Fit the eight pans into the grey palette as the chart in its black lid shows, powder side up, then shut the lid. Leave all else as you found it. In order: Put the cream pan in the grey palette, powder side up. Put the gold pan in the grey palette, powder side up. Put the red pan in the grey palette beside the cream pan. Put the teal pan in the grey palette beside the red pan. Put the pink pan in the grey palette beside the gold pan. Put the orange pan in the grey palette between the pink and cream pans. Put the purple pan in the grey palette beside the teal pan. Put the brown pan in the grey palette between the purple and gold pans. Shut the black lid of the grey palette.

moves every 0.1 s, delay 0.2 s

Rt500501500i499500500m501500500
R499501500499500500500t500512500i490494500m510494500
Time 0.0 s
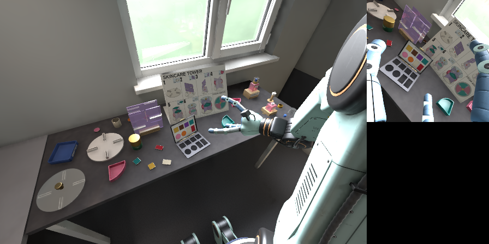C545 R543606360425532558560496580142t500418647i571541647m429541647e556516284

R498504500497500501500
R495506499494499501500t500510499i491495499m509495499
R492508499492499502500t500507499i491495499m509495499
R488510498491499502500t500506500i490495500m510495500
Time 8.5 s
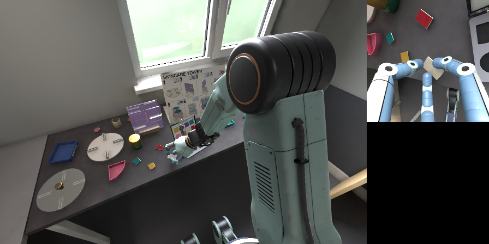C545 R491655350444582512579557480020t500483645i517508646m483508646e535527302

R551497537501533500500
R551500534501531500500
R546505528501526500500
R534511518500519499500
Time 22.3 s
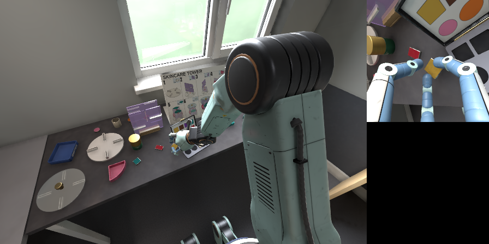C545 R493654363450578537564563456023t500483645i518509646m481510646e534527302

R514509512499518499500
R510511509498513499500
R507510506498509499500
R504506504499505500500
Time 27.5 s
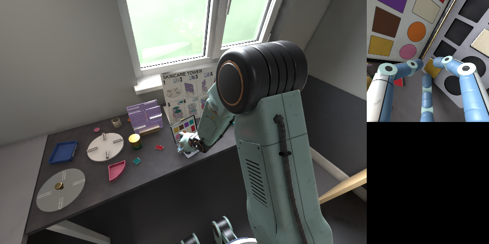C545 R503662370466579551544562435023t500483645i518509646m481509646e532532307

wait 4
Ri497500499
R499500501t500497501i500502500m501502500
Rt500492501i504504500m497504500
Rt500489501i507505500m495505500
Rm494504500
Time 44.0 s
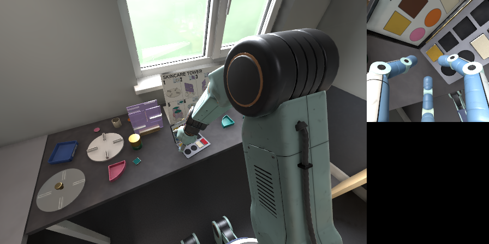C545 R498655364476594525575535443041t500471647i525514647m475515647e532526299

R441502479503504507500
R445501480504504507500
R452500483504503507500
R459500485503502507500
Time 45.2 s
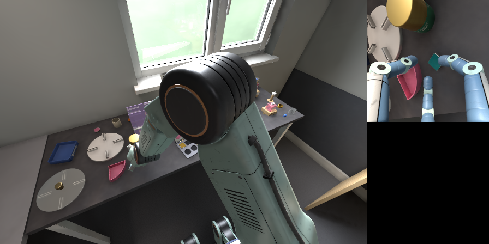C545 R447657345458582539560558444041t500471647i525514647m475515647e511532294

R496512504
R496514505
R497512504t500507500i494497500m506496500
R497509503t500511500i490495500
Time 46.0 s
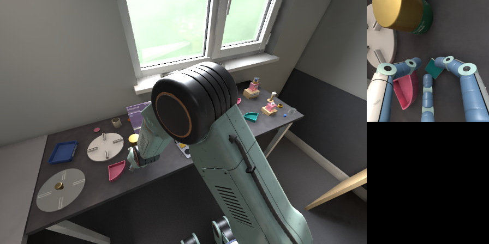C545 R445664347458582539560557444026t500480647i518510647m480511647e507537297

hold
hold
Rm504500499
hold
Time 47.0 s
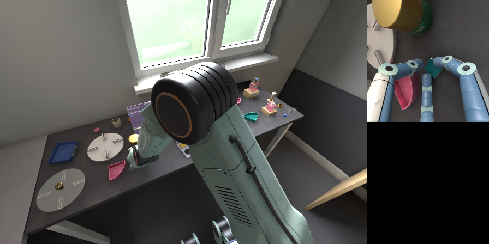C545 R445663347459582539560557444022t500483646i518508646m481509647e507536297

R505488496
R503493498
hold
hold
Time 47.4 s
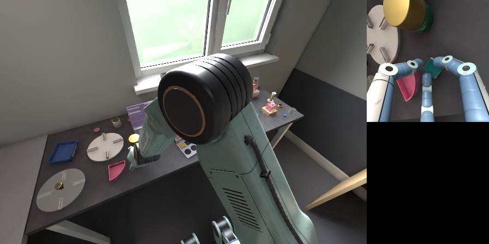C545 R447658345458582539560557444023t500483646i518508646m481509647e511532294

hold
hold
hold
hold
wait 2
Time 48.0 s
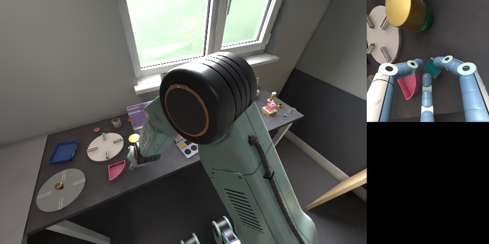C545 R447657345459582539560557444023t500483646i518508646m481509647e511532294

hold
R508493505500501500500
R517485512500502500500
R526478519500504499500
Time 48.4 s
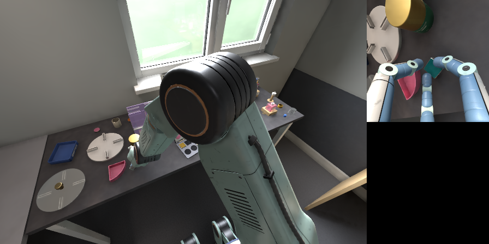C545 R448657345459582539560557444023t500483646i518508646m481509647e511532294

R530476522500504499500
R523482516500503499500
R515491509
R510495506
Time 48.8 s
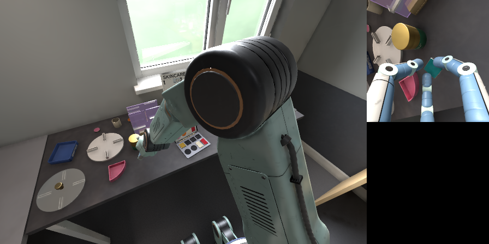C545 R458648353461582541558557441023t500483646i518508646m481509647e520526292

R509496506500501500500
R509495506500501500500
R509495505
R510495505500501500500
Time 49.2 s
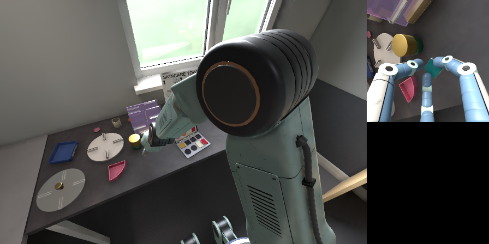C545 R463645356462583542557556440023t500483646i518508646m481509647e523524291

R510496506
R510496506500501499500
R509495506
R510494506
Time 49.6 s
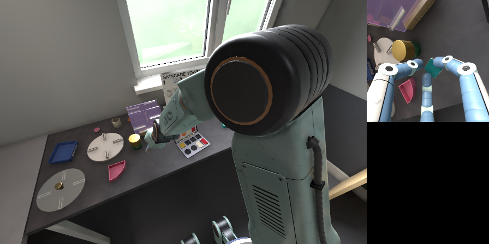C545 R467643358463583542557556439023t500483646i518508646m481509647e525523290

R517493508
R524493511
R527493512500500501500e512496498
R528492512500500501500
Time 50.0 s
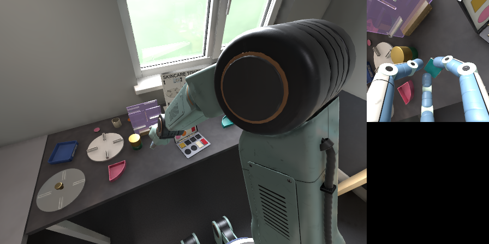C545 R473640361465584543557555439023t500483646i518508646m481509647e528521289

R541496520500500499500
R552503523500500498500
R555505524500501499500
R554513527500503500500
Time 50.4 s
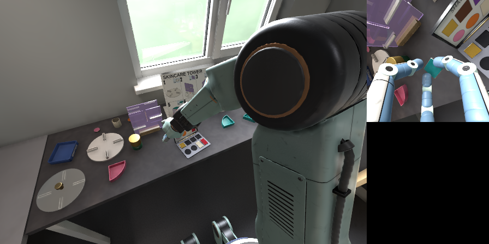C545 R487637368465584542557555439023t500483646i518508646m481509647e534520288

R551522529500505500500
R548527527500505501500
R541531522499505501500
R533532517499505500500
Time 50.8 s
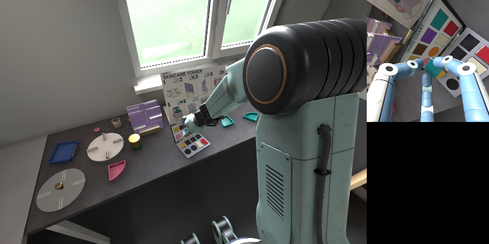C545 R510644380466584543554555436023t500483646i518508646m481509647e539523296

R523529511499504500500
R515522506499503500500
R508511503499502500500
R502504501
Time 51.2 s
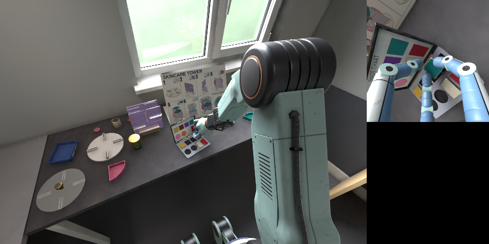C545 R523657386468584544549554432023t500483646i518508646m481509647e542531308

hold
hold
R500502499500500499500
R500505499499500498500
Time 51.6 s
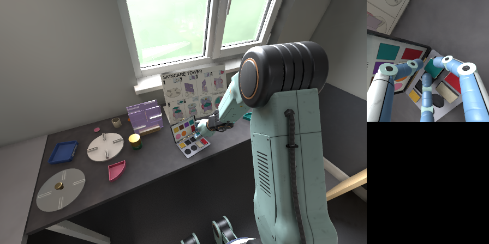C545 R524659387468584544548554431023t500483646i518508646m481509647e543533311

R499505500
R500504500
R500502500
hold
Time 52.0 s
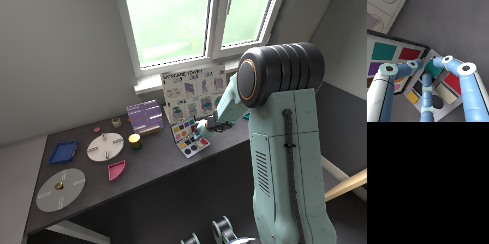C545 R524660386470585543549552430023t500483646i518508646m481509647e542534312

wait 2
R501501500
R501502500
R501503500
R500503500
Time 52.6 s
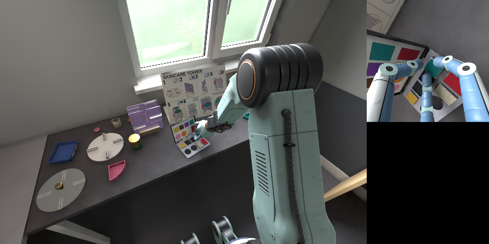C545 R524661386470585543549552430023t500483646i518508646m481509647e542534312

R500502500
R500502500
hold
hold
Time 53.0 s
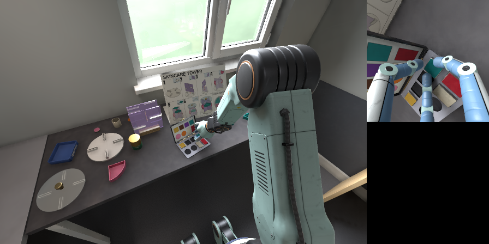C545 R524662386470585543549552430023t500483646i518508646m481509647e542535313

hold
R499500501t500499500i497500499m503500499
Rt500495500i501503499m499502499
Rt500490501i505505500m495505500
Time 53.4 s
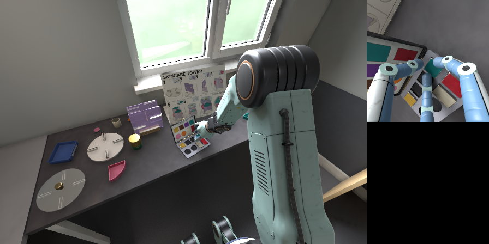C545 R524662386470585543549552430023t500483646i518508646m481509647e542535313

Rt500490501i506505500m494505500
hold
Rm497502500
hold
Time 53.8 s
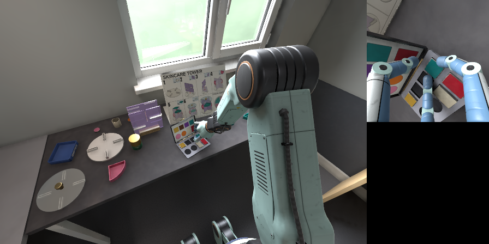C545 R524662387470585543549552430037t500473647i523513646m477513646e542535313

Ri502501501m498502501
hold
Ri502502501m498502501
hold
R500499500
R500496500m500500499
R500493501m501499500
R499491499500499499500t500498500i502501500m499500500
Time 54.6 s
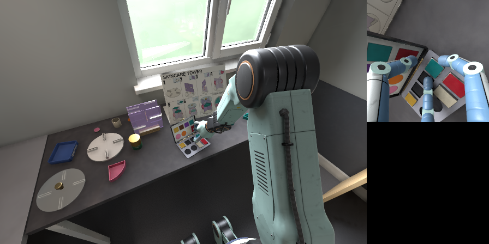C545 R524662387470585543549552430042t500471647i525515647m474515647e542535313

R495489495500494499500
R489487489501488498500i501500500
R481483482501481497500
R471480476500476497500
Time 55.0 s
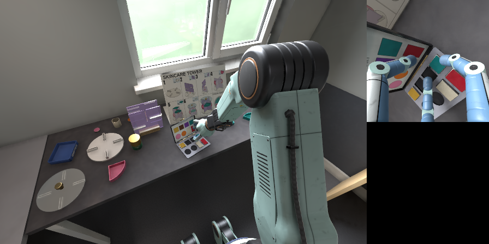C545 R523658385468585541554552433045t500470647i527516647m474515647e542533310

R459479473498474498500
R450480473497476499500
R445481475495482501500
R442481478493489503500
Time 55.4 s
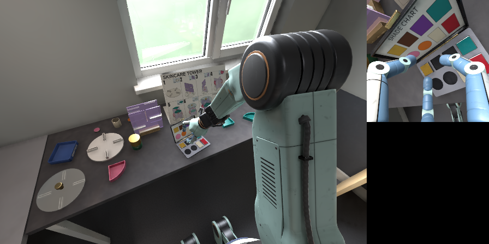C545 R508649375460587528575549456045t500469647i527516647m474515647e540527303

R440482484494494504500
R438483488496497504500
R437483491498498503500
R438483492500497503500
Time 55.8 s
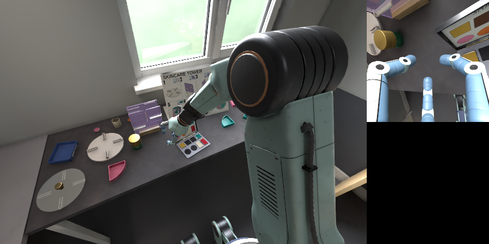C545 R483641366454587515580549464045t500469647i527516647m474515647e534525298

R438482493502497503500
R439482493504498503500
R443483493505499503500
R450485493505500504500
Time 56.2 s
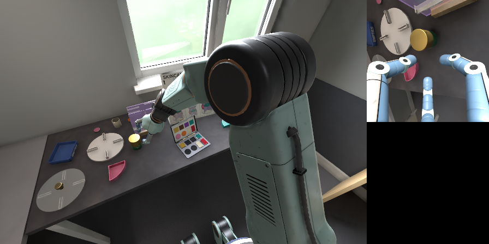C545 R456634362450586514579551467045t500469647i527516647m474515647e526526296

R462488495504500504500
R474491496
R487495498501500502500
hold
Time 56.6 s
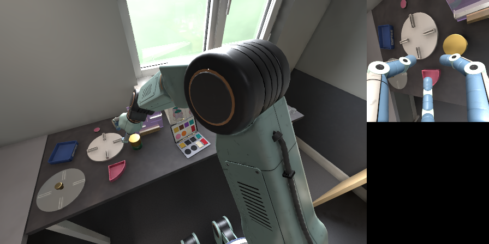C545 R436628360447583519577556471045t500469647i527516647m474515647e520528294

hold
hold
B502502500
B510507500
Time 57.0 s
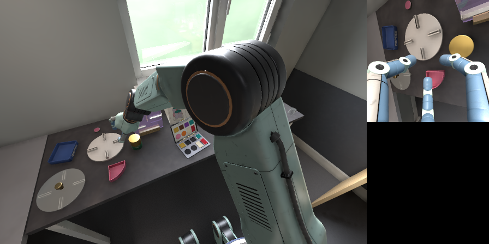C545 R434627359446582520577558471045t500469647i527516647m474515647e518528294

B521514500
B531520500
B539526500
B545531501
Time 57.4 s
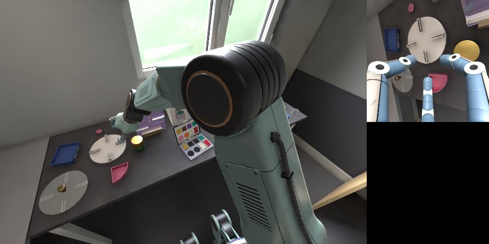C545 R434627360446582520576558471045t500469647i527516647m474515647e520528293

B549533501
B550534500
B548532500
R500500500 B544529500
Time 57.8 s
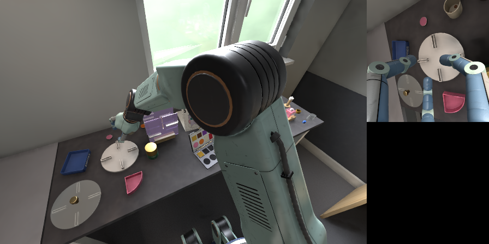C545 R434627360446582520576558471045t500469647i527516647m474515647e521528292

B537525501
B528520500
B518513500
B508505500
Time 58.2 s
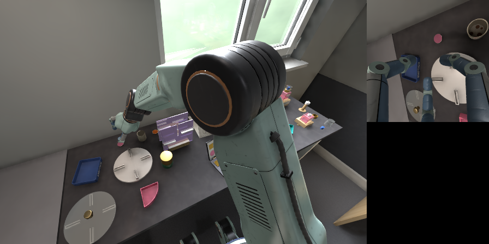C545 R434628359446582520577557471045t500469647i527516647m474515647e521528293

hold
hold
hold
hold
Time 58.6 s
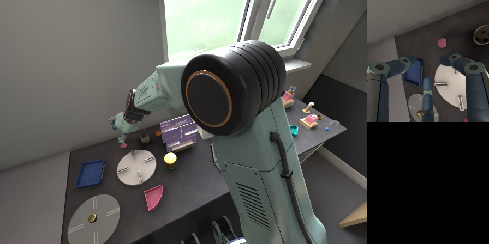C545 R434627360446582520576558471045t500469647i527516647m474515647e518528294

hold
hold
R497510503
R492521508500499499500
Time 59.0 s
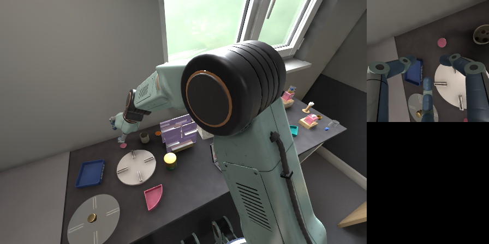C545 R434627360446582520576558471045t500469647i527516647m474515647e518528294

R486534513500498499500
R482542515501498499500
R480546515
R481543513501499500500
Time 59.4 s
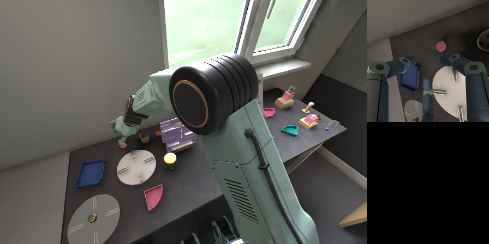C545 R430638363446582519578557473045t500469647i527516647m474515647e514534299

R486534510501501501500
R492523507500503501500
R496512504
hold
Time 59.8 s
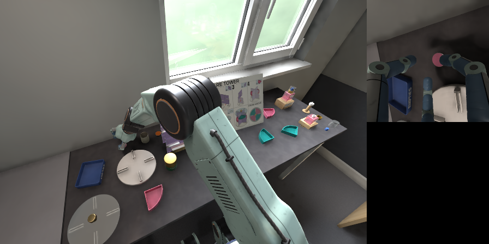C545 R423655368447582519578557473045t500469647i527516647m474515647e505547307

hold
hold
hold
R498506501
R497512502500500501500
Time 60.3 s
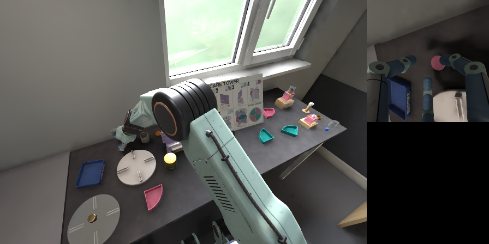C545 R422657369447582520577557472045t500469647i527516647m474515647e503550308

R496513502
R497511502t500506500i494497500m506497500
R498509501t500512500i489494500m511494500
R498507501t500513500i489493500m511494500
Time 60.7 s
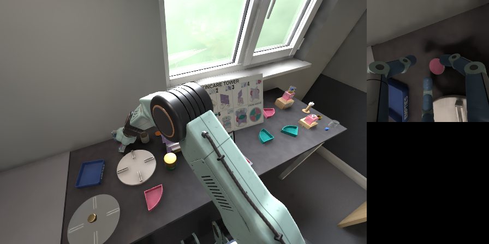C545 R421661370446582520577558472045t500469647i527515647m474515647e502553310

R499504501t500503499i496497498m504498498
Rt500502498i494498497m505498497
hold
hold
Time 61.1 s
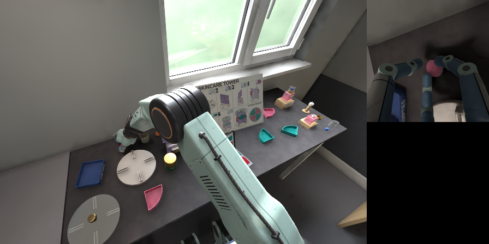C545 R421664370446582520577558472027t500480646i520509647m480510647e501555311

hold
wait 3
R500498500
R501495500
R504491499
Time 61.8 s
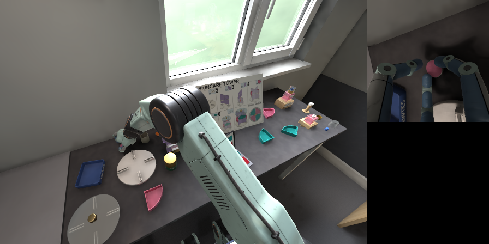C545 R421664370446582520577558472026t500482645i520509647m480510647e501555311

R507488497
R507486497
R506488498
R503493499
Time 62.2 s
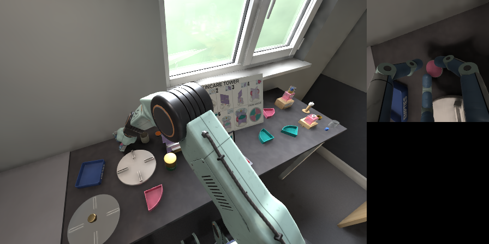C545 R422660370446582520577558472026t500482645i520509647m480510647e502552310

R501498499
hold
hold
hold
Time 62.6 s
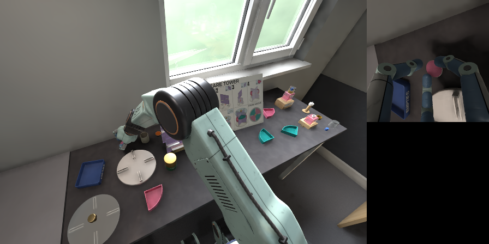C545 R424657369446582520577558472026t500482645i520509647m480510647e504549308

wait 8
R509495495500494499500
R520490488500487497500
R531484481500481496500
R538482474499475496500
R544481468499471497500
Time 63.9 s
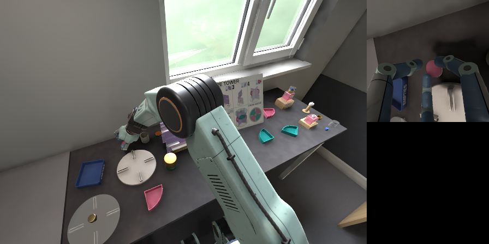C545 R428655366446583515580556479026t500482645i520509647m480510647e507546308

R549482464500469498500
R552483463500468499500
R553485464499469500500
R555488467498473502500
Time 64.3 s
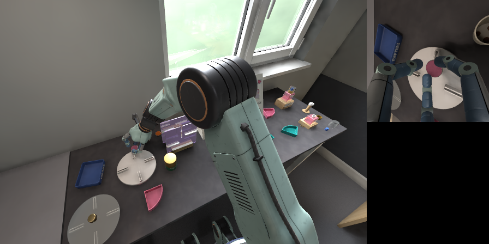C545 R446647353447585494584553513026t500482645i520509647m480510647e518536304

R557490471498477503500
R561493476497482503500
R564497482496487503500
R565502487496492502500
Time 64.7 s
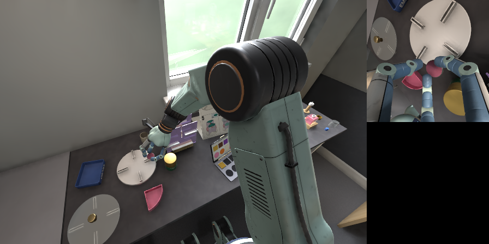C545 R470641338451583473571556544026t500482645i520509647m480510647e528528299

R566507490497497501500
R566511491497502500500
R566513491497505500500
R566515492498508499500
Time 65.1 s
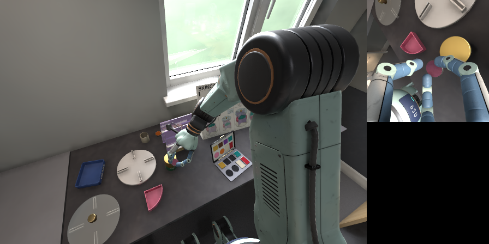C545 R497641331451579463562561549026t500482645i520509647m480510647e538525299

R566517494499512498500
R566519497500517496500
R564520501501520495500
R558520504502521495500
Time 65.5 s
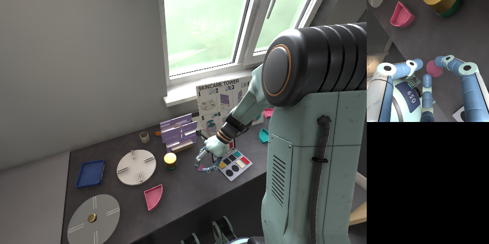C545 R525647328446578468567563540026t500482645i520509647m480510647e549525301

R551519505502522495500
R540516505502519495500
R527512504501513496500
R514507502500507498500
